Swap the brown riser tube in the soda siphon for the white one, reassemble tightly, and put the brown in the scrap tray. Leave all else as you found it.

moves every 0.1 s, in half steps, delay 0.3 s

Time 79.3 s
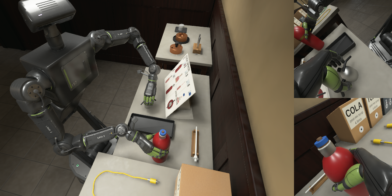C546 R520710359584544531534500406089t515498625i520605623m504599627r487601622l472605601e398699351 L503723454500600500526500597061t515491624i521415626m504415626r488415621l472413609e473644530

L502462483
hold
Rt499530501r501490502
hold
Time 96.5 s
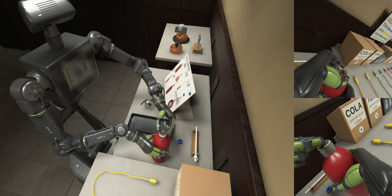C546 R520710359584544531534499406089t515497625i520605623m504599627r487601623l472605601e398699351 L522678360470542414405495530014t515474624i515433626m506457574r490460566l479461560e487672480

hold
Lt500495500i501507499
Rt498529501r501491502 Lt500494500i501507500
Lt500494500i501506500
Lt500495500
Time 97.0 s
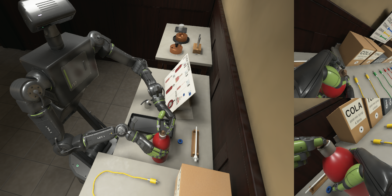C546 R520710359584544531534499406089t515497625i520605623m504599627r487601623l472605601e398699351 L522678360470542414405495530009t515471625i515437626m506457574r490460566l479461560e487672479

Lt500498499i500503499
Lt500493497i501508497m500500499r500500499l500500499
Lt501488496i502513495m500500497r500500497l501500497
Lt502484494i503515494
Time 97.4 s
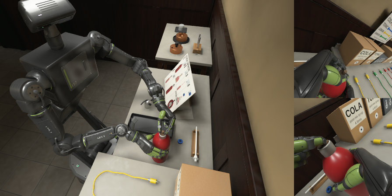C546 R520710359584544531534499406089t514497625i520604623m504599627r487601623l472605601e398699351 L522678360470542414405495530002t515467625i516442626m506457574r490460566l479461560e487672479

L497496500t502485495m500500497r500500497
L497484500m500500497r500500497l501499497
L497470500m500500497
L498462499m500500497r500500497
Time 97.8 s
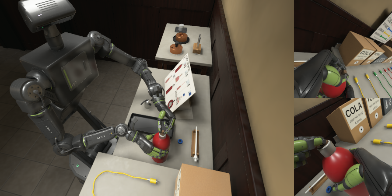C546 R520710359584544531534499406089t514497625i520604623m504599627r487601623l472605601e398699351 L522678360470542414405495530000t515466624i516444625m506457572r490460564l479461558e487672479

L498466499m500500497r500500497l500500498
L497476500
L497490500m500500497r500499497l500500498
hold
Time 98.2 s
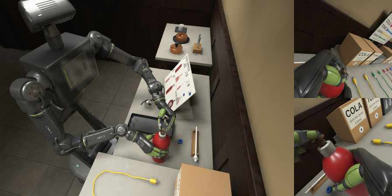C546 R520710359584544531534499406089t514497625i520604623m504599627r487601623l472605601e398699351 L522674360471542414405495530000t515465624i517444625m506457569r491460561l480460555e488671479

hold
Lm500499498r499499499l500499499
hold
L497482500
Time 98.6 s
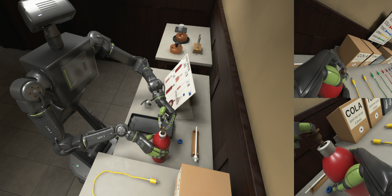C546 R520710359584544531534499406089t514497625i520604623m504599627r487601623l472605601e398699351 L522671360470542414405495530000t515465624i517444625m507457565r491459557l479460552e489670479

L497454500m500499499r500499499l500499499
L500424500
L500402500e529454491
L498390499e533444486
L497388500
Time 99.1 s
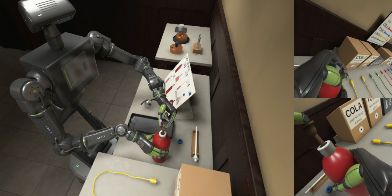C546 R520710359584544531534499406089t514497625i520604623m504599627r487601623l472605601e398699351 L522665360470542414405495530001t515465624i517444625m507455563r490458556l478459551e490668478

L497386500
L498386499
L500388500
L498394499t503486496r500499500
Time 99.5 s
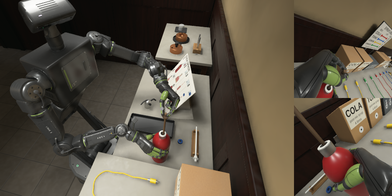C546 R520710359584544531534499406089t514497625i520604623m504599627r487601623l472605601e398700351 L522642360470542414405495530001t515465624i517444625m507455563r490458556l478458551e496658476

L497428503504502493500e513448488
L496484510510504482500
L498534517517506475500
L497562519519508472500
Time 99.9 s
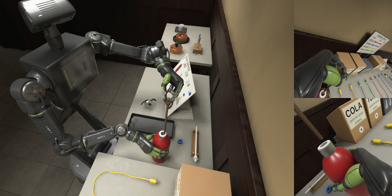C546 R520710359584544531534499406089t514497625i520604623m504599627r487601623l472605601e398700351 L522619360470542414405495531001t515465624i517444625m507455563r490457556l478458551e501645470

L494574519521510470500
L492578522522510469500
L490576523522510469500
L487574524522512472500
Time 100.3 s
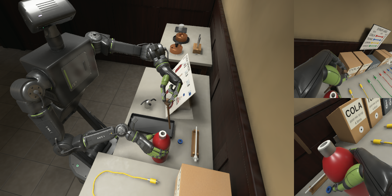C546 R520710359584544531534499406089t514497625i520604623m504599627r487601623l472605601e398700351 L522628364476558422407508536001t516465624i517444625m507455563r490457556l478458551e501643474

L485574527524514473500e492510533
L482574527522514472500e492508533
L481574528522516472500
L479572530522518474500
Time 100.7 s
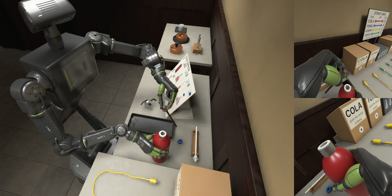C546 R520710359584544531534499406089t514497625i520604623m504599627r487601623l472605601e398700351 L521645369484575435414522546001t516465624i517444625m507455563r490457556l478458551e500647480

Rt500530502m498480499r501492501 L478568531522518474500
L475568531522518474500
L472566532521518476500
L470566535521520476500
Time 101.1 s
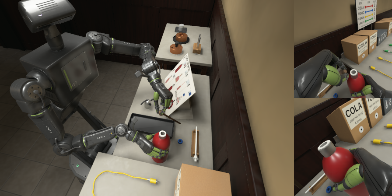C546 R520710359584544531534499406089t514497625i520604623m504599627r487601623l472605601e398700351 L517662376494586450425529560001t516465624i517444625m507455563r490457556l478458551e498649488

L467564535521522476500
L466562536523522477500
L463558537521524479500e491498529
L461556538520524477500e490496526
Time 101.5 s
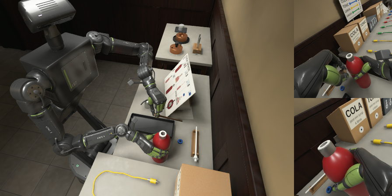C546 R520710359585544531534499406090t514497625i520604623m503599627r487601623l472605601e398699351 L512677384505594465441531574001t516465624i517444625m507455563r490457556l478458551e495652494

L460554540520524477500
L457552540520526480500
L455548540519528482500
L452546540517528480500
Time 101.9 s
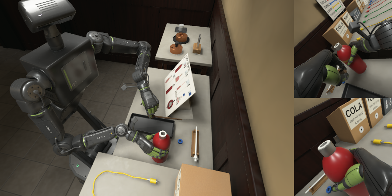C546 R520710359585544531534499406090t515497625i520604623m503599627r487601623l472605601e398699351 L505690392517596478460527588001t516465624i517444625m507455563r490457556l478458551e493652500

L450544542517528480500
L449542543519528482500
L448538542516530482500
L446534541514530483500
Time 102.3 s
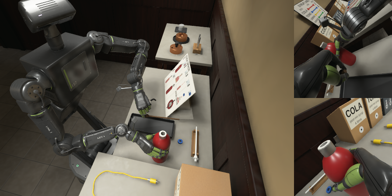C546 R520710359585544531534499406090t515497625i520604623m503599627r487601623l472605601e398699351 L496701402527595487482518597001t516465624i517444625m507455563r490457556l478458551e489653506

L450538536513528485500
L460548531511524488500
L472554520507516492500
L484558510e491520498
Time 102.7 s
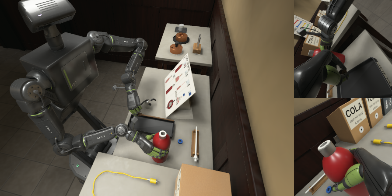C546 R520710359585544531534499406090t514497625i520604623m503599627r487601623l472605601e398699351 L486710411538592491506507600001t516465624i517444625m507455563r490457556l478458551e486654511

L493544502
Rt499530502m500480499 L497520500
hold
hold
